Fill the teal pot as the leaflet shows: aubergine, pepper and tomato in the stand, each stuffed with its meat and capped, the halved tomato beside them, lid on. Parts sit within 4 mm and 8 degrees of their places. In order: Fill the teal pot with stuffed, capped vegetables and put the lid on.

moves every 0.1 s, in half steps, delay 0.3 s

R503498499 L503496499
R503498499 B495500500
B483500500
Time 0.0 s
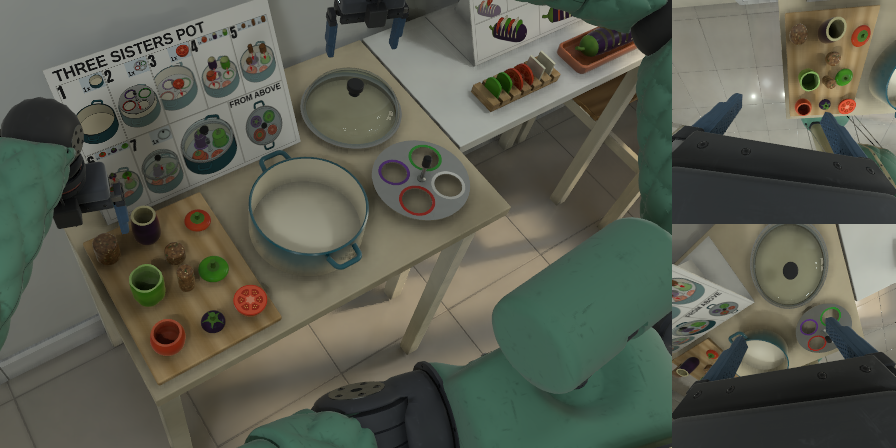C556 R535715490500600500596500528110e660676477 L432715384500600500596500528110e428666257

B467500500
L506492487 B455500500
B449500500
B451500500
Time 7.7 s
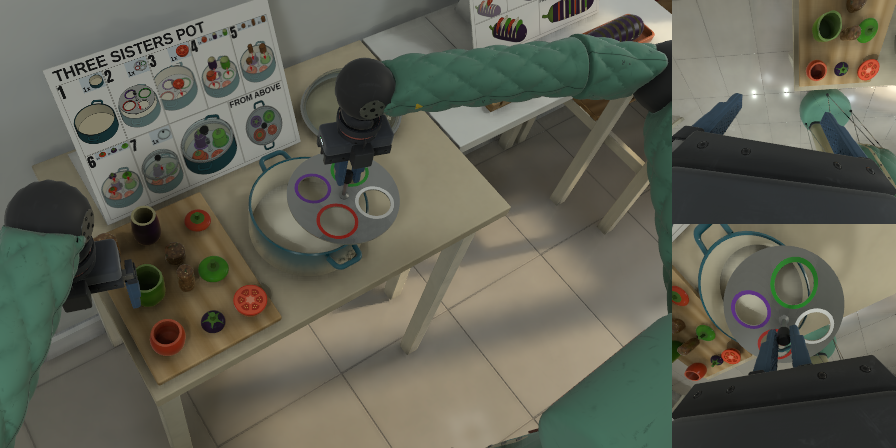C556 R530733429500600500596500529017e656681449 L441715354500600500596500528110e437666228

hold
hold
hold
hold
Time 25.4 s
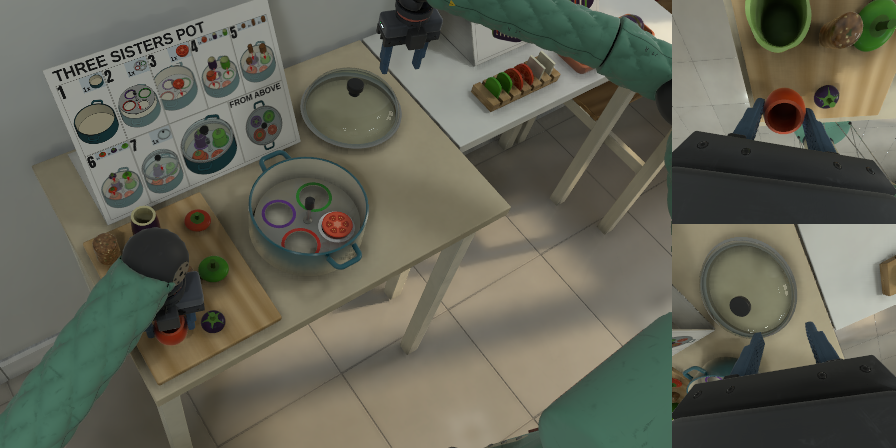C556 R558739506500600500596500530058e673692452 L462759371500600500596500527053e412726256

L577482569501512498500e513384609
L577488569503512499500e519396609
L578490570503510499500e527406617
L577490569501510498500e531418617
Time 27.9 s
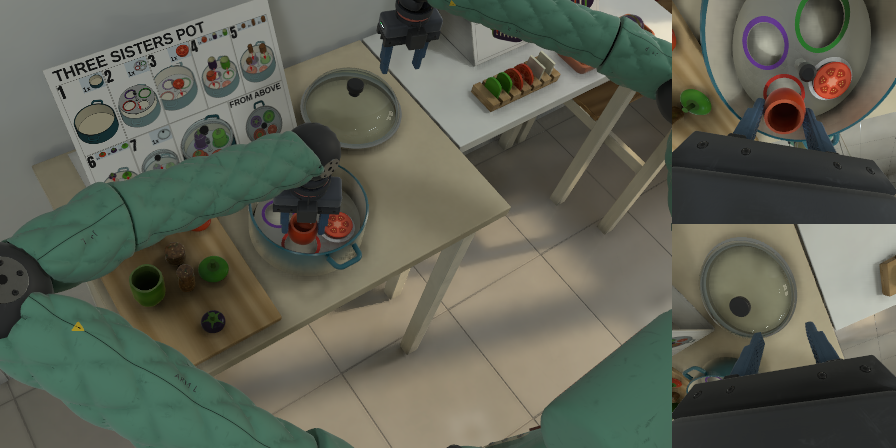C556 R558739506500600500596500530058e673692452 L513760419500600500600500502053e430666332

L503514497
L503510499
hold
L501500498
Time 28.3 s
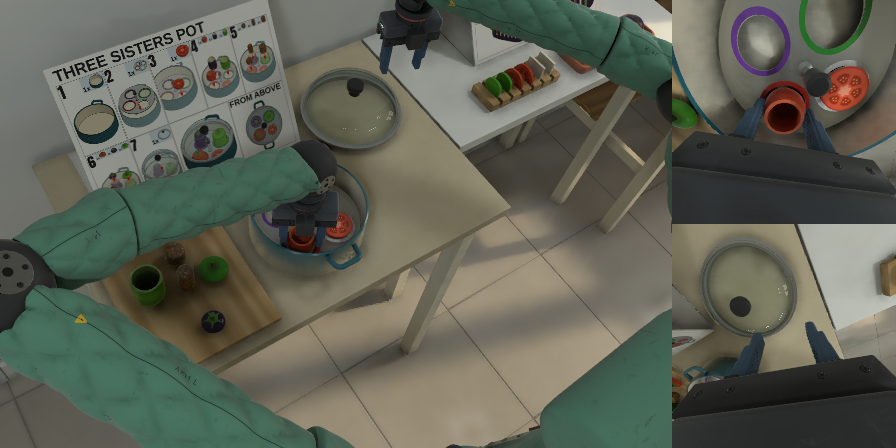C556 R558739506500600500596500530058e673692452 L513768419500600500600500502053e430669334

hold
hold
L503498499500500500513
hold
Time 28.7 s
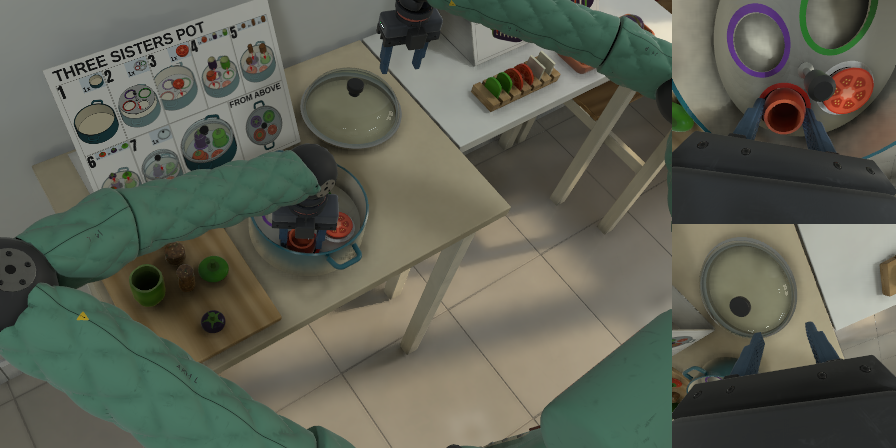C556 R558739506500600500596500530058e673692452 L513770419500600500600500502053e430670335

hold
hold
hold
hold
L503478499
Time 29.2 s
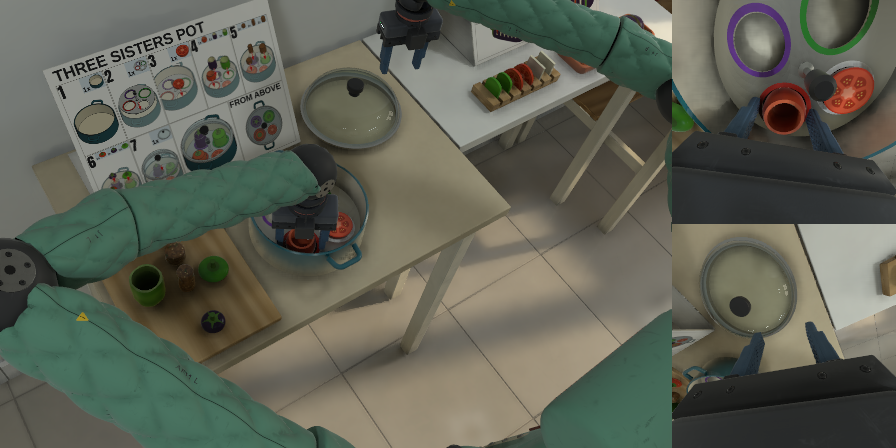C556 R558739506500600500596500530058e673692452 L513770419500600500600500502066e430670335

L501454498
L495428498e499488482
L483414499500498500496e495488472
L456420500500494500500e488496462
L429438501499492502500e481508454
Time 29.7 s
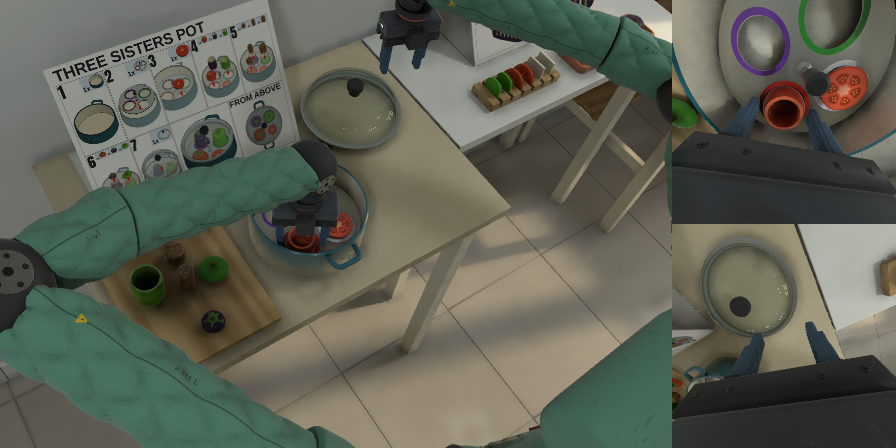C556 R558739506500600500596500530058e673692452 L513766419500600500600500502066e430668333

L408460501500490500500e474524449
L396478502500488500500e472532450
L394488501499488502500e475532458
L396492502499488502500e479532464
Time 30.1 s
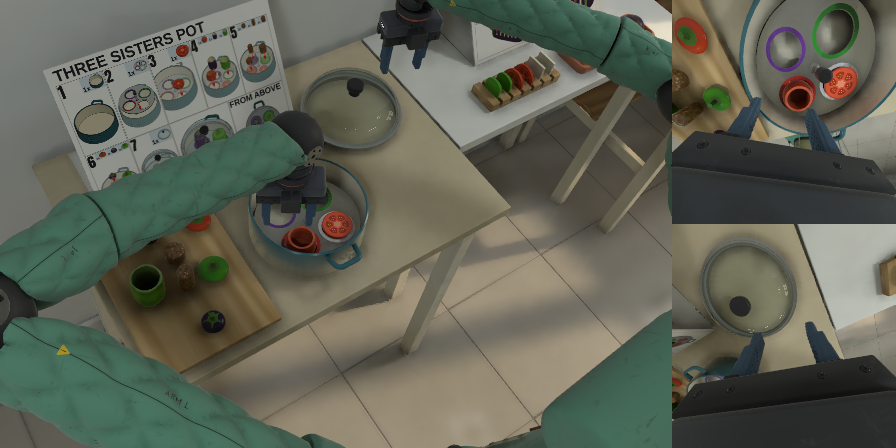C556 R558739505500600500596500530058e673692452 L504750419500600500600500506062e427667323

L398494503499488502500e482530468
L397494500501488503500e484530471
L396496502501490503500e485528474
L396500502500490500500e487528479
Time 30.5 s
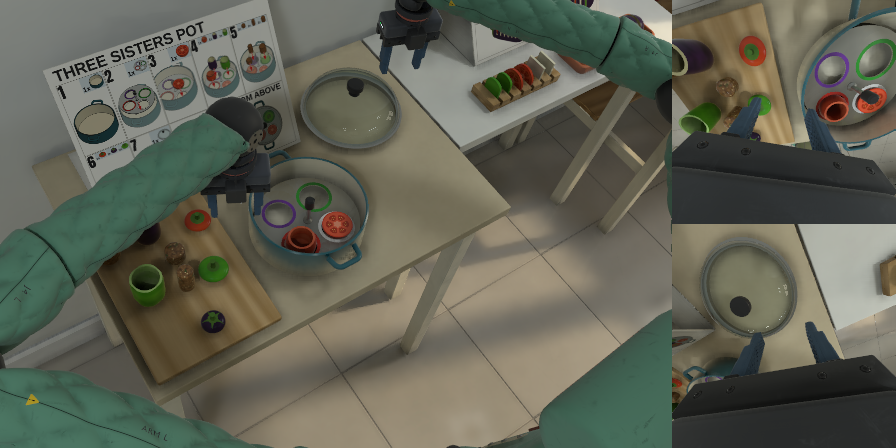C556 R558739506500600500596500530058e673692452 L481748420500600500599500515062e421674310

L408502501500490500500e490522487
L426502500499490502500e493516495
L445504500
L464506502501496503500
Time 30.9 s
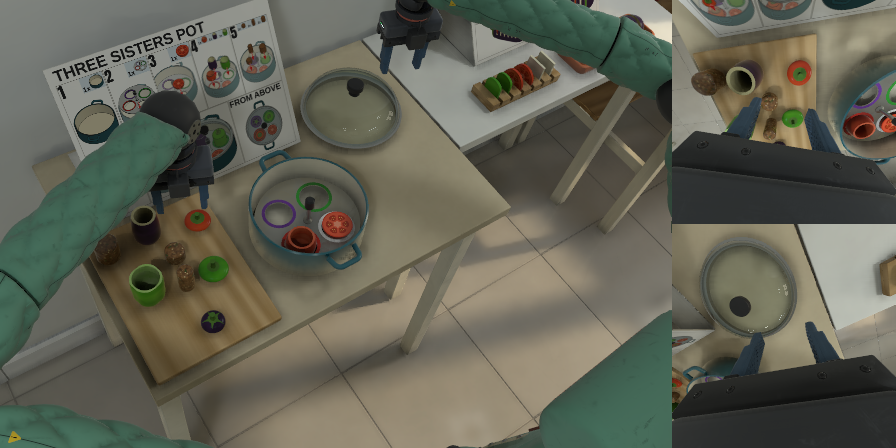C556 R558739506500600500596500530058e673692452 L458748421501600500597499522062e417681301

L478506501
L492504499
L499502497
hold
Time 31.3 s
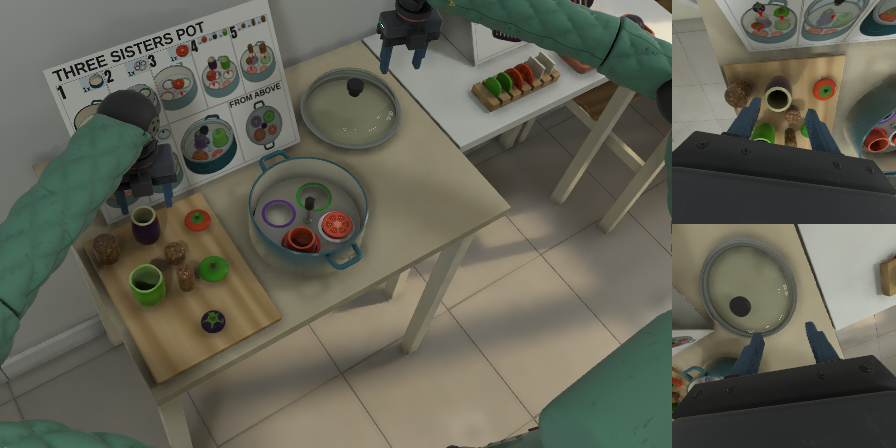C556 R558739506500600500596500530058e673692452 L445749421500600500596500527062e415684298

hold
hold
L502508495
L503522493
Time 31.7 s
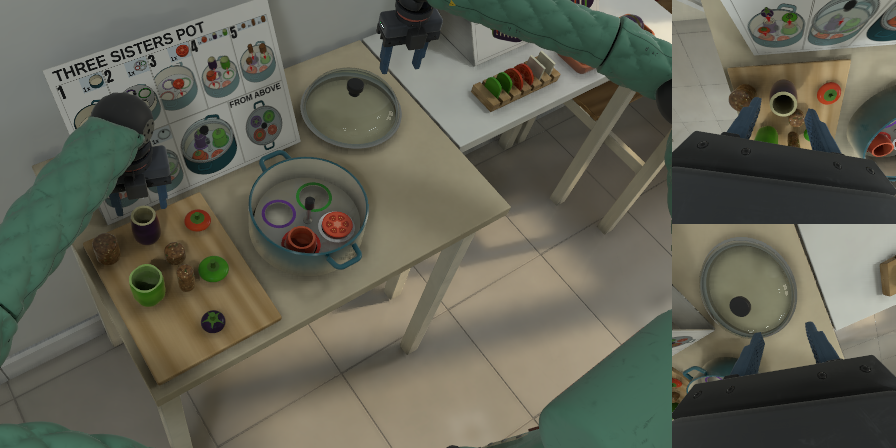C556 R558739506500600500596500530058e673692452 L444751421500600500596500528062e415685297

L502542495
L502554496
L503552499
L503540499500500500497e497514521
L503524499
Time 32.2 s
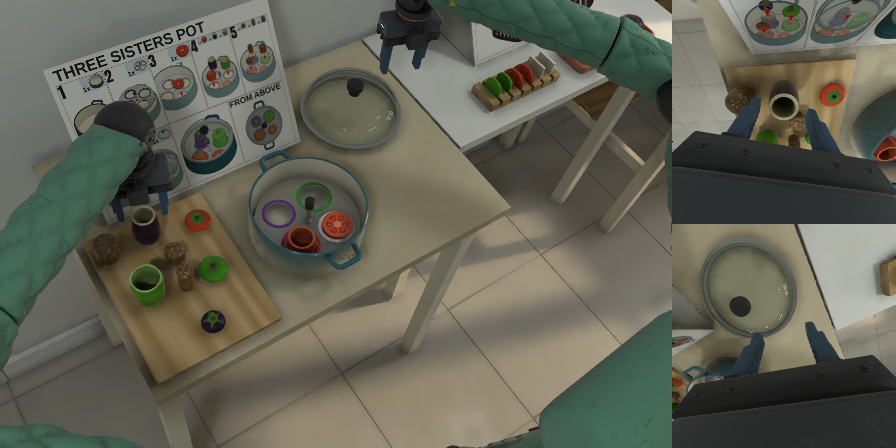C556 R558739506500600500596500530058e673692452 L444756420500600500596500528062e415686297

L502512496
hold
L503498499
L503496499500500500497
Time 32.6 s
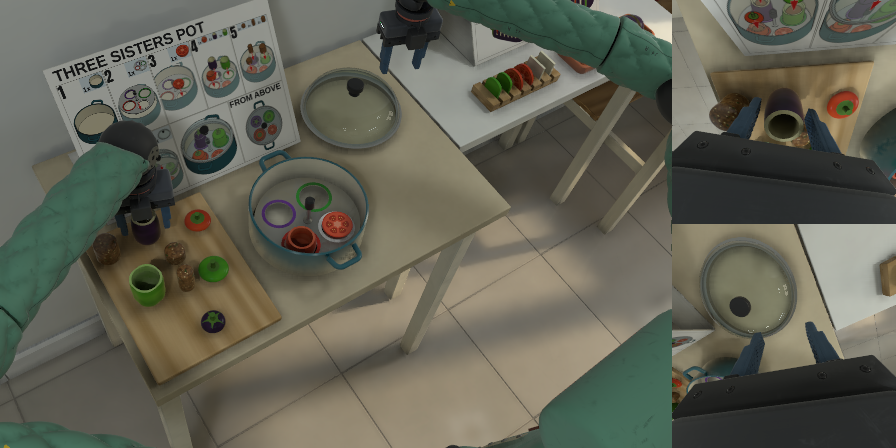C556 R558739506500600500596500530058e673692452 L444765420500600500596500528062e414689298

L503496499
L503496499500500500497
hold
L501496498500500500497
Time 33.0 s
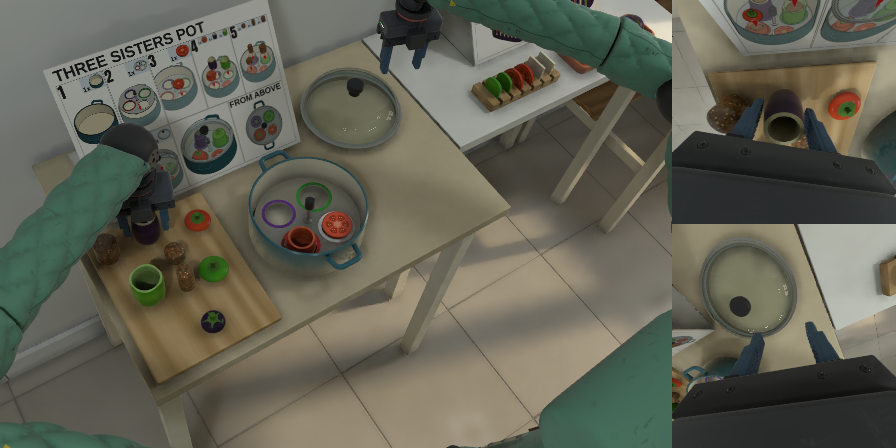C556 R558739506500600500596500530058e673692452 L444766420500600500596500528056e414689298

hold
L503496499500498500497
hold
hold
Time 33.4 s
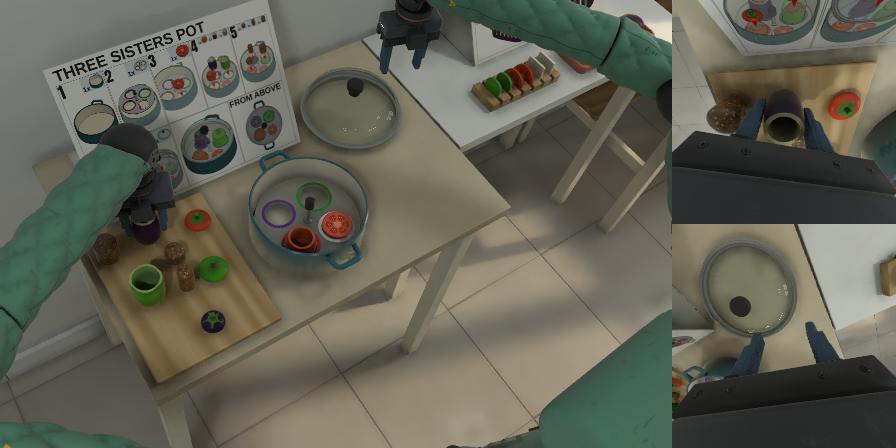C556 R558739506500600500596500530058e673692452 L444766420500600500596500528050e414689298

L501496498500500500497
hold
hold
hold
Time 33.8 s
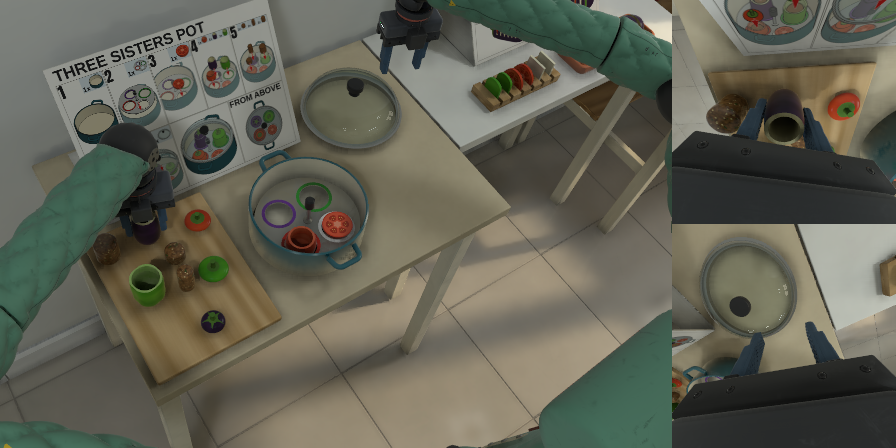C556 R558739506500600500596500530058e673692452 L444766420500600500596500529048e414689299

L505478498
L509458500
L526436505500494500500
L546424510500486500500e513466530
L569434517500480500500e517460545
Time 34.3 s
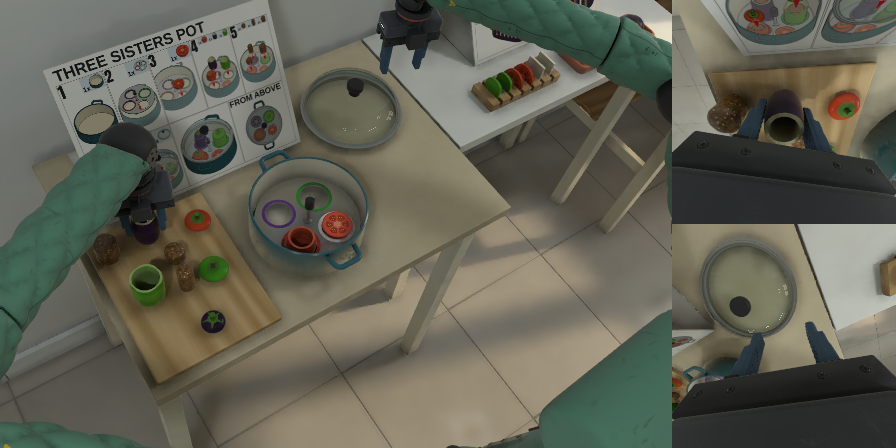C556 R558739506500600500596500530058e673692452 L444765420500600500596500529047e414689298

L587454521499476502500e522456558
L597470523500472500500
L601482525500470500500
L602486526500470500500
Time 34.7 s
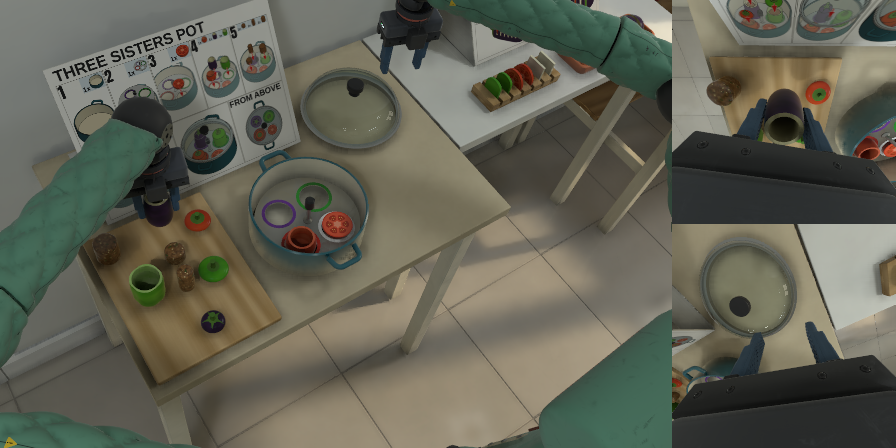C556 R558739506500600500596500530058e674692452 L452752422500600500593500537047e416682302

L601488523500470500500e534460576
L600488522501470498500e537466575
L595492522501472498500e539466574
L587494521500476500500e538470572
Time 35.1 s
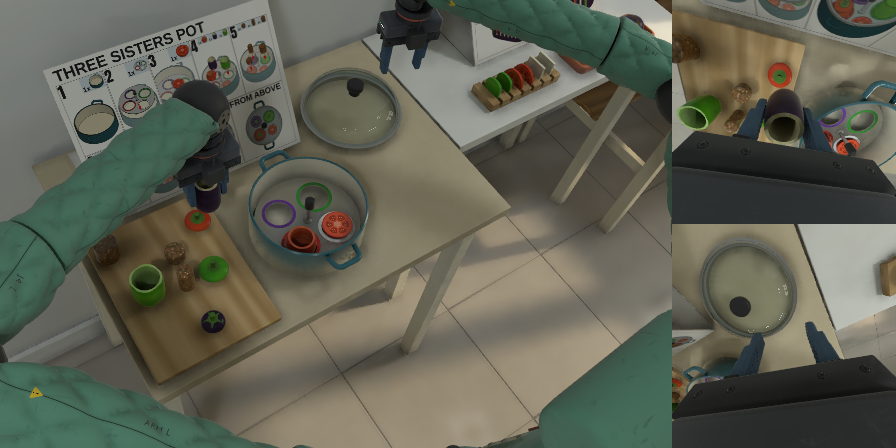C556 R558739506500600500596500530058e673692452 L473748428500600499583501556047e423671314

L573496517500480500500
L553500513501484498500
L536500507503488499500
L523502503
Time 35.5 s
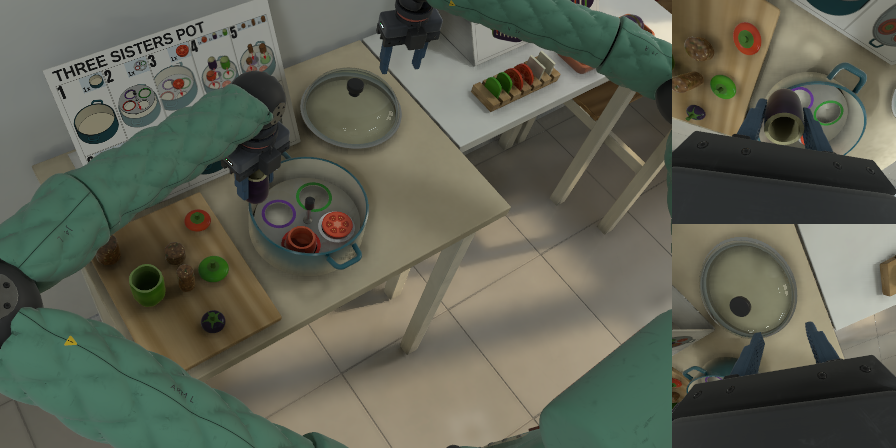C556 R558739506500600500595500530058e673692452 L493747433500600499569501572047e431662327

L513502501500498500500
hold
L503498499
hold
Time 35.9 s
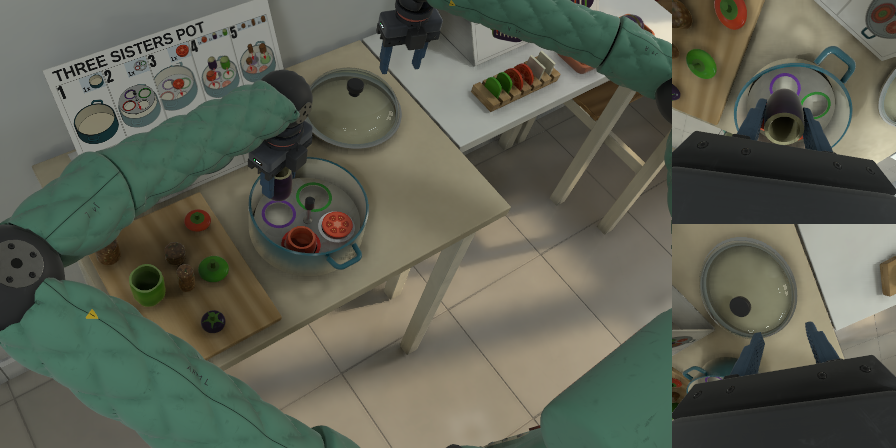C556 R558739506500600500596500530058e673692452 L502748435500600500563500578047e435659332

hold
L503510499
L503526499
L503546499
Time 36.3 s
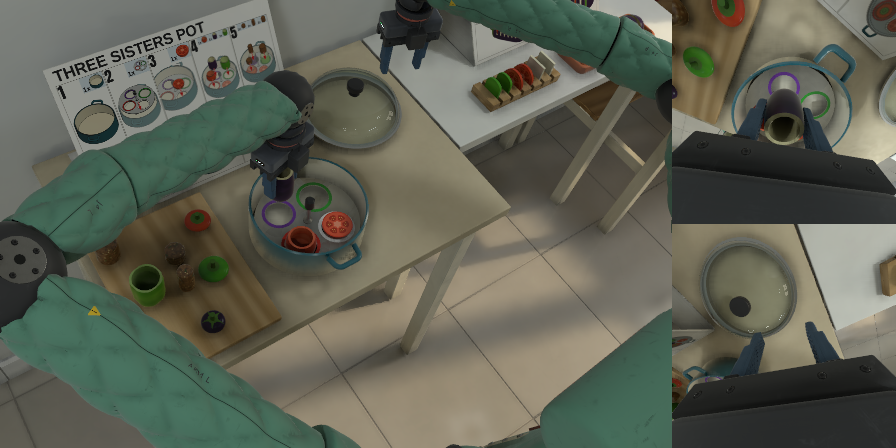C556 R558739506500600500596500530058e673692452 L502748435500600500562500578047e435659333

L503560499e496532533
L503560497
L501546498
L503530499
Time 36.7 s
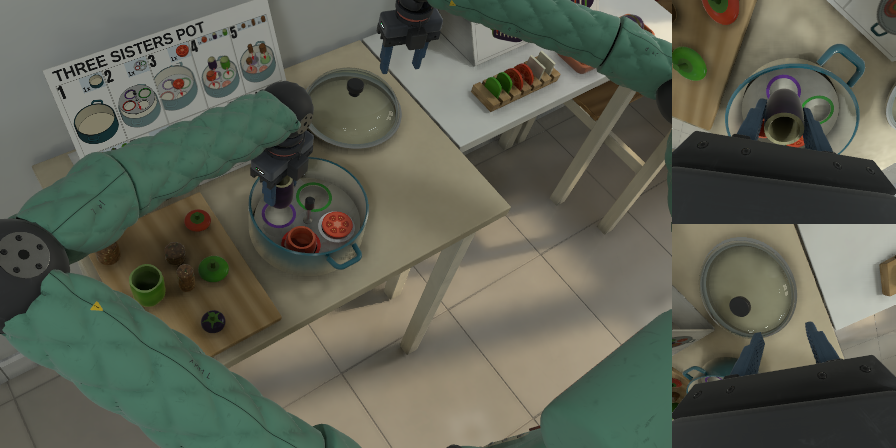C556 R558739506500600500596500530058e673692452 L502756436500600500562500578047e435660335

L503522497
L503516497
L501510498
L500504500
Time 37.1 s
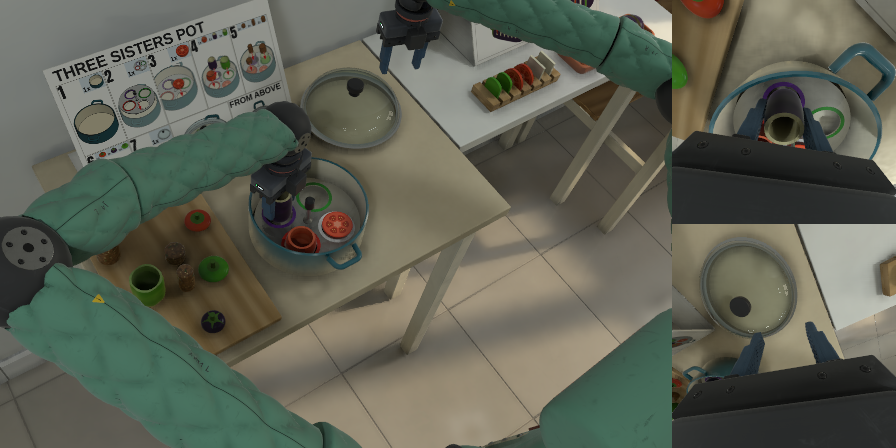C556 R558739506500600500596500530058e673692452 L503766436500600500562500578047e434665339

hold
hold
L503498499502500501511
hold
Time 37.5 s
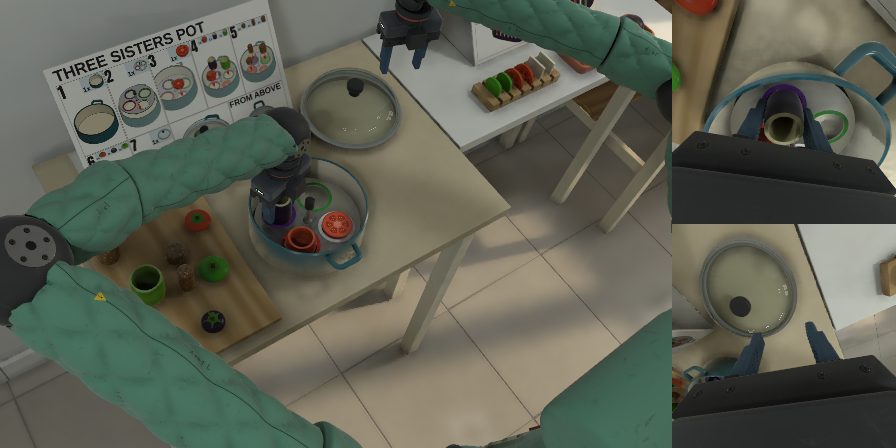C556 R558739506500600500596500530058e673692452 L502768436500600500562500578047e434666340

hold
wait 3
L503478499
L503456499
L501434498e502490495
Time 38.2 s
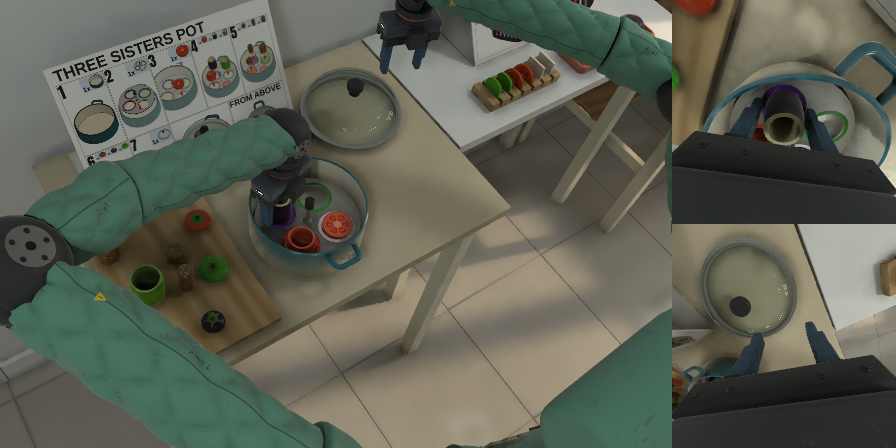C556 R558739506500600500596500530058e673692452 L502769436500600500562500578058e434666339

L500424496e502488490
L491428490e499490482
L481442478498500499508
L456458461
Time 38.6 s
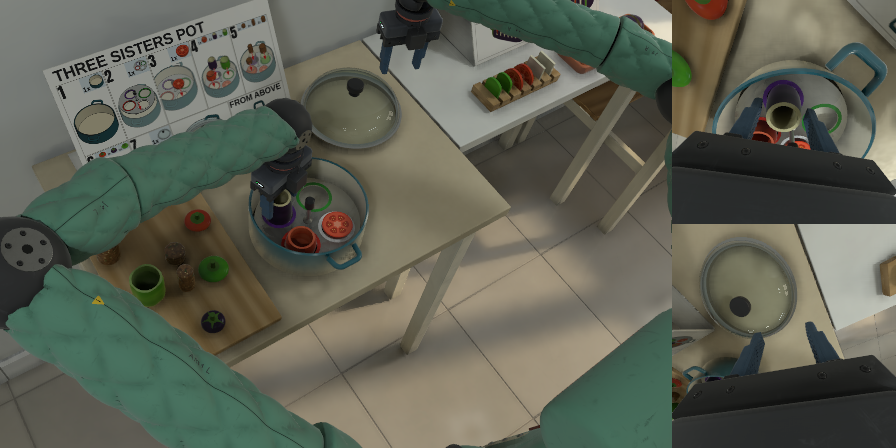C556 R558739506500600500596500530058e673692452 L502761436500600500562500578058e434663337

L434472442
L423486431e456536421
L424494429e457546420
L424498434e461550421
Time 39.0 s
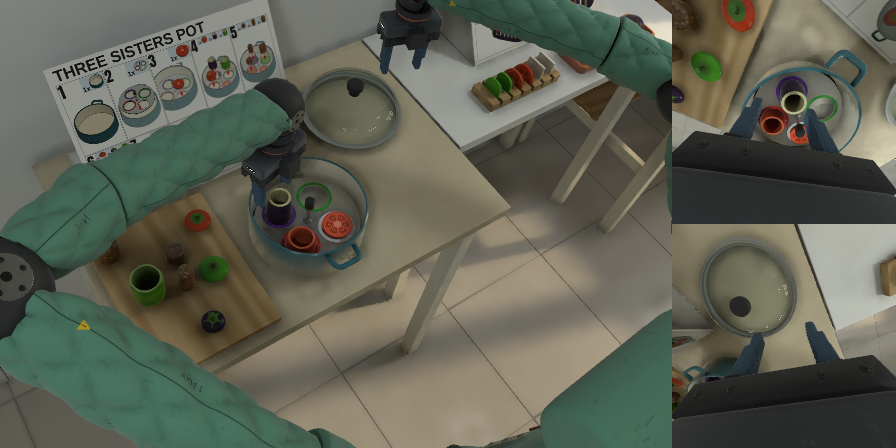C556 R558739506500600500595500530058e673692452 L497749431500600500562500578067e431661327

L424500434499500502500e465554421
L423500433e468556420
L423502431e470564419
L423504431e476568421
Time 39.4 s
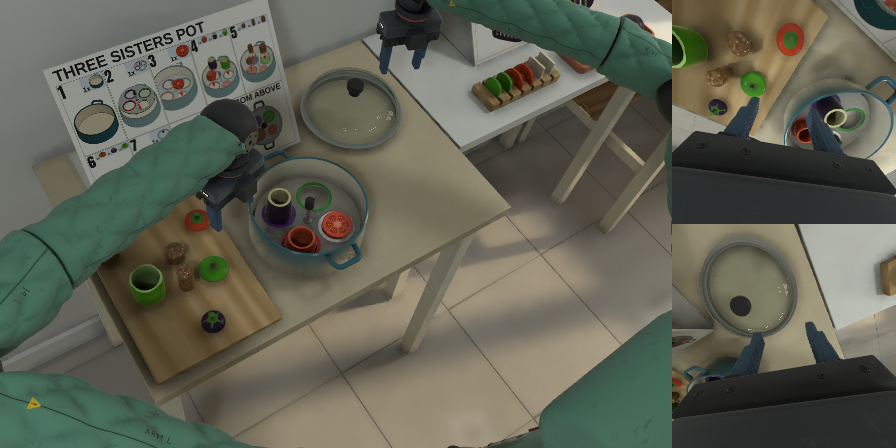C556 R558739505500600500596500530058e673692452 L480747417501600500562499578066e421671306

L428504435e480572428
L434506442
L445506451
L463508464
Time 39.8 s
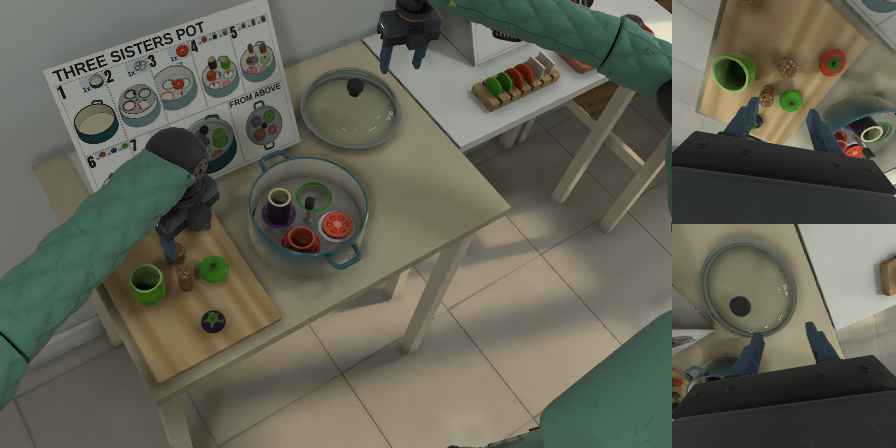C556 R558739505500600500596500530058e673692452 L463748402501600500563499578066e415685285

L476508476
L487508485
L494504493
L499500497
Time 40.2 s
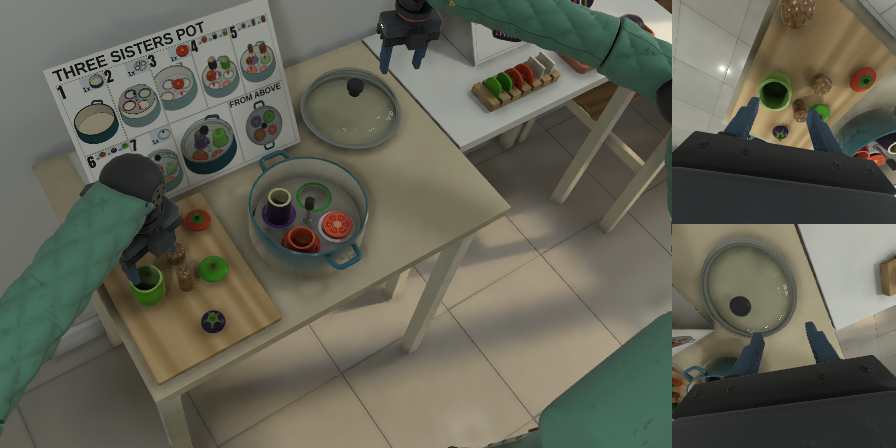C556 R558739506500600500596500530058e673692452 L451750392501600500562499578066e412700272

L501498498
hold
hold
L501512498
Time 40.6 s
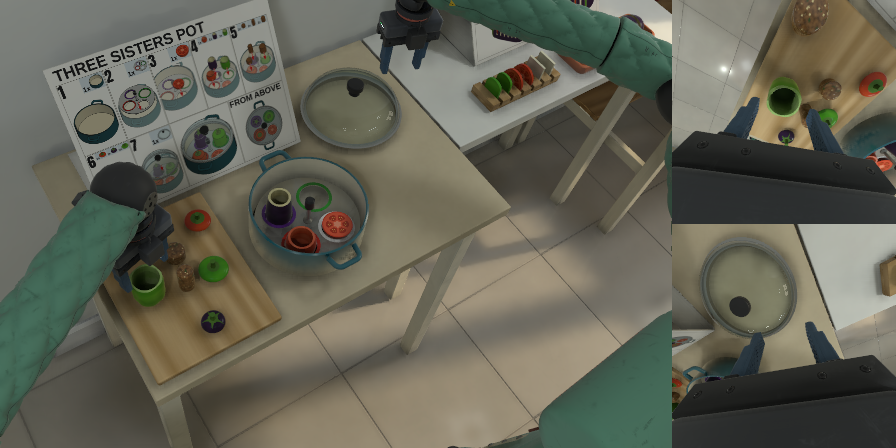C556 R558739506500600500596500530058e673692452 L449752390500600500562500578066e412703270

L501530498
L501542498
L503544497500500500497
L503534497
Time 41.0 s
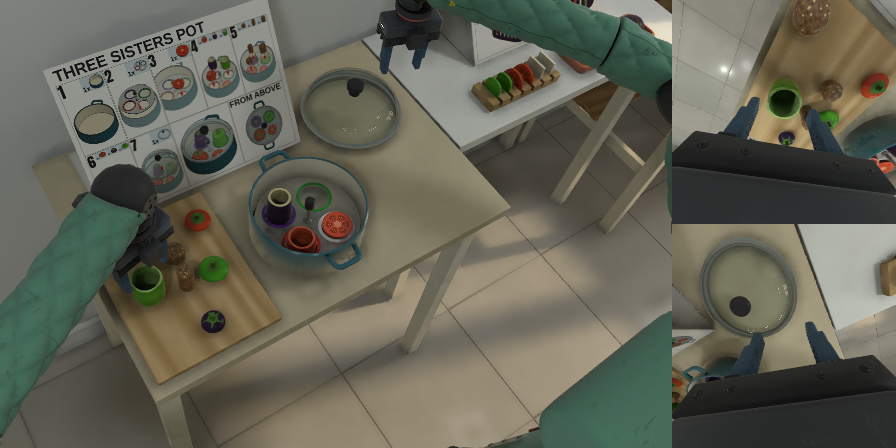C556 R558739506500600500596500530058e673692452 L449755390500600500562500578066e412703270

L503518499
hold
L501498498502500501497
hold
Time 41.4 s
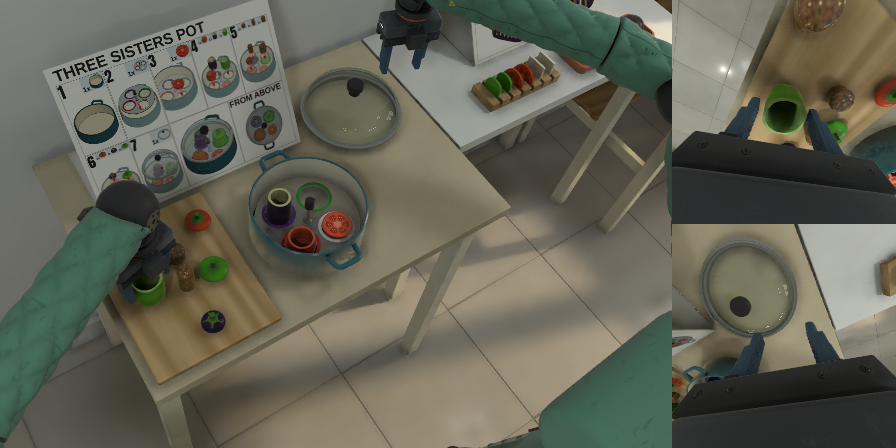C556 R558739506500600500596500530058e673692452 L449763390500600500562500578063e411705270

L503498499500500500497
hold
L503496499500500500497
hold
